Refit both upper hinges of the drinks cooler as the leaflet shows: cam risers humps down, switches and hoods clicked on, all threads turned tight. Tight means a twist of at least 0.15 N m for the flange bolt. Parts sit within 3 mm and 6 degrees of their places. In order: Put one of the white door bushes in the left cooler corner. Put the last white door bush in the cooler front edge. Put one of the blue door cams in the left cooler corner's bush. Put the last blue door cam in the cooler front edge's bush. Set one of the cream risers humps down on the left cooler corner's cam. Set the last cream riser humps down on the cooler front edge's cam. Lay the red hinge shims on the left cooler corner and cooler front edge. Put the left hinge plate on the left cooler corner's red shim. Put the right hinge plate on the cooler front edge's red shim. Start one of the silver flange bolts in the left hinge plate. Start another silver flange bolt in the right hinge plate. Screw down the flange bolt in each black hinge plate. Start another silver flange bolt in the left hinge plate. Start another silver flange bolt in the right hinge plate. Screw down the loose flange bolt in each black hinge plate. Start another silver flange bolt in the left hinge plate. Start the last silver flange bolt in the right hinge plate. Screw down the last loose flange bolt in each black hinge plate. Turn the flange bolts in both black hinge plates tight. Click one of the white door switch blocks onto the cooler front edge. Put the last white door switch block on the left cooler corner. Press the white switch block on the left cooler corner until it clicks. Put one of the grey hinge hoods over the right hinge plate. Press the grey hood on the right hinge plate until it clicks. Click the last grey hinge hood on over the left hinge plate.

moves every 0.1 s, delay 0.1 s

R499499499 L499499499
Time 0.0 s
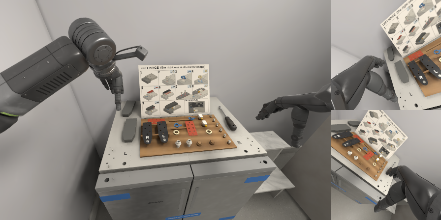C534 R586566324500600500478500598096t515488623i521606624m504606625r487607622l472604602e631524232 L463561355500600500521500402096t515512623i521394624m504394625r487393622l472396602e411546286 E487528

B502496499
B507487496
B514474492
B520462488
B525452486
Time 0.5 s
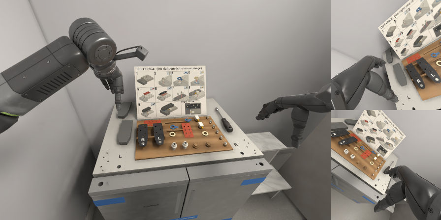C533 R587565324501600500478500598096t515488623i521606624m504606625r487607622l472604602e631525233 L463560355501600500521500402096t515512623i521394624m504394625r487393622l472396602e411546285 E487528

B527448484
B528447484
B526451485
B523457487
B517467490
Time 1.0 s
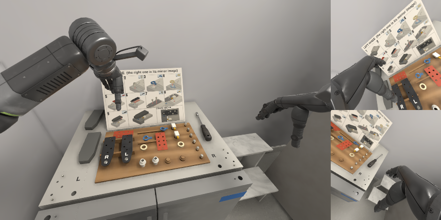C534 R586566323500600500478500598096t515488623i521606624m504606625r487607622l472604602e628524231 L463561355500600500521500402096t515512623i521394624m504394625r487393622l472396602e408545283 E487528

B511479494
hold
hold
hold
hold
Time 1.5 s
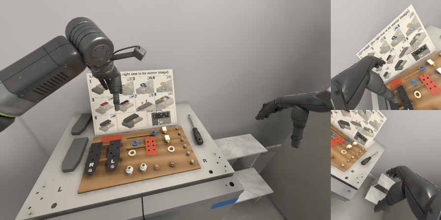C533 R586565323500600500478500598096t515488623i521606624m504606625r487607622l472604602e631524233 L462560355500600500522500402096t515512623i521394624m504394625r487393622l472396602e411546286 E487528

hold
hold
hold
hold
hold
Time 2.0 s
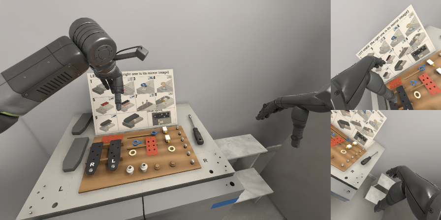C534 R586566324500600500478500598096t515488623i521606624m504606625r487607622l472604602e631524232 L463561355500600500521500402096t515512623i521394624m504394625r487393622l472396602e411545286 E487528

hold
hold
E503503
E516519
E536543
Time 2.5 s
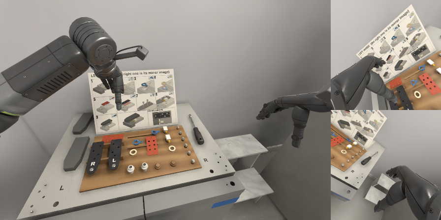C535 R588565322500600500480500598096t515488623i521606624m504606625r487607622l472604602e631524230 L465560356500600500520500402096t515512623i521394624m504394625r487393622l472396602e412545287 E488529

E550559
E548556
hold
hold
hold
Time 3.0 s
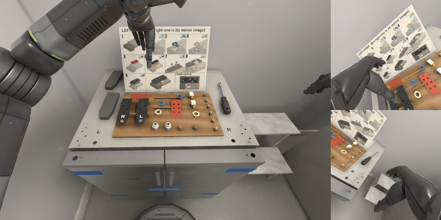C548 R605561306500600500499500600096t515488623i521606624m504606625r487607622l472604602e630519208 L490555363500600500501500400096t515512623i521394624m504394625r487393622l472396602e426540306 E500542

hold
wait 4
Li498500500m500512501r500507501l500501501
Li496500500m500543488r500533498l502518507
Li495500500m501559464r502562474l505549500
Lm502545454r502556453l507563474
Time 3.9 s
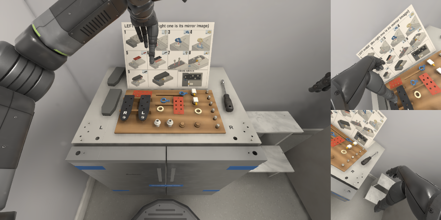C549 R605560305500600500500500600096t515488623i521606624m504606625r487607622l472604602e629519207 L492555363500600500500500400082t515512623i518394624m504435614r487428618l474416609e427540307 E500543

Li498500500m502521464r503533451l505545455
Lm501505484r502508471l503517458
Lm500502493l500501479
Lm500501495l501500496
Rm500499500 Lr500499496l501500497
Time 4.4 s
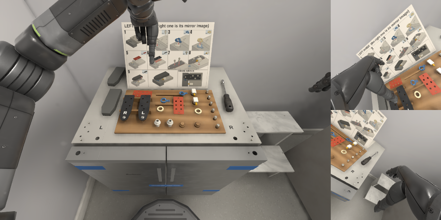C549 R605560305500600500500500600096t515488623i521606624m504606625r487607622l472604602e629519207 L492555363500600500500500400072t515512623i516395624m506456577r490461570l478461562e427540307 E500543

Ri498500500m500488501r500494501l500499500
Ri496500500m500457488r500467498l502482507 Lr500500498l500500498
Ri495500500m502442464r502438474l505451500 Lr500500499l500500499
Rm502455454r502444453l507437475
Ri498500500m502479464r503467451l505454453
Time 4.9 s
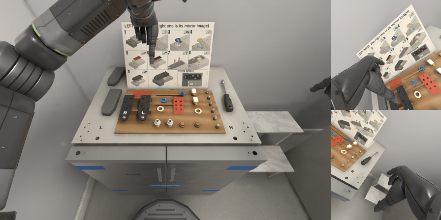C549 R605560305500600500500500600077t515488623i517605624m504554604r487557610l474570608e629519207 L492555363500600500500500400072t515512623i516395624m506457574r490460567l479461560e427540307 E500543

Rr502492471l503482460
Rm500498493l500499479
Rm500499496l501500496
Rr500501496l501501496 L499501497500502500500t500495501i500504501
L499506493500505500500t500490501i500510501
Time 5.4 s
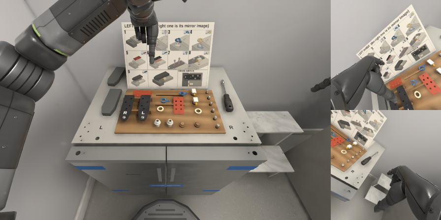C549 R605560305500600500500500600072t515488623i516605624m506543575r490540569l479538562e629519207 L492555363500600500499500400071t515511623i516395624m506457574r490460566l479461559e426540307 E500543

Rr500500498l500500499 L499513489500510500500t500489501i500511501
Rr500500499l500500499 L500520484500514500500t500489500i499513497
L501524480500518500500t500489495i499513489
Rl500501500 L501527478500519499500t500488488i501514483
L501527478500520499500t500488483i501511486
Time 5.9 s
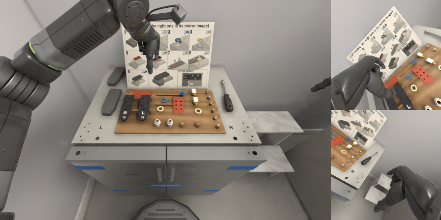C549 R605560305500600500500500600072t515488623i516605624m506543575r490540566l479539559e629519207 L492566355500600500474500403040t515492620i515418615m506457574r490460566l479461559e418549305 E500543

L500527478500520500500t501491486i502510492
L500527478500520500500t501489492i501510498
L501527478499519500500t501489498
L501528478499520500500t501489499i500505500
L501528478500520500500t500495500i500501500e484517490
